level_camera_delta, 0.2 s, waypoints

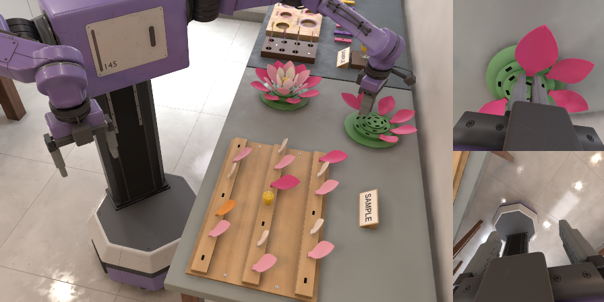R -274 607 588, 0 100 0, -86 0 -51, 94. L 423 778 971, 0 100 0, 59 0 81, 11. Base. Camera 840, 1 70 71, 100 -1 0

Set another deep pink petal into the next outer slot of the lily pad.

R500500500 L499506499500500500496 B500500500
